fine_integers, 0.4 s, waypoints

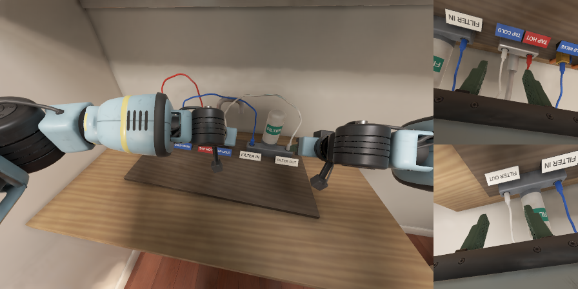R 511 -300 166, 69 -17 -70, 24 97 0, 60. L 580 -37 165, 69 -18 -70, 25 97 0, 60. Base. Head -3 41. Camera 192 -4 483, 75 -4 -66, -5 -100 0
51055,-29990,16636,2886,23332,-1215,6009,57970,-3681,16531,2981,23349,-1309,6049,0,0,0,-504,7218

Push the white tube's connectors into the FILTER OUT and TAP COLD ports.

done
